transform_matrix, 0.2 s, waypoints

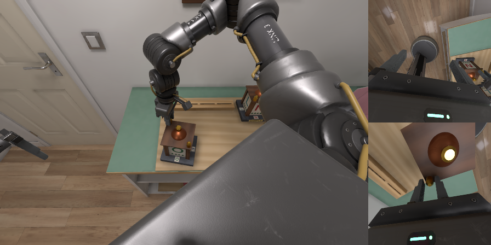R 450 -217 172, 0 0 -100, -57 82 0, 27. L 375 185 361, -1 0 -100, 46 -89 0, 110. Base. Head -36 53. Camera 110 -43 660, 48 -35 -80, -59 -81 0
right matrix: -0.819 -0.574 0.001 0.450 -0.574 0.819 -0.002 -0.217 0.000 -0.002 -1.000 0.172; gripper: 0.027
left matrix: 0.888 0.460 -0.005 0.375 0.460 -0.888 0.001 0.185 -0.004 -0.003 -1.000 0.361; gripper: 0.110
base: 0.000 0.000 0.000
head: -0.630 0.933

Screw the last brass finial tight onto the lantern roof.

right matrix: -0.390 -0.921 0.002 0.450 -0.921 0.390 -0.001 -0.216 0.000 -0.002 -1.000 0.172
left matrix: 0.888 0.460 -0.006 0.375 0.460 -0.888 0.001 0.185 -0.004 -0.003 -1.000 0.361
base: 0.000 0.000 0.001
head: -0.624 0.932
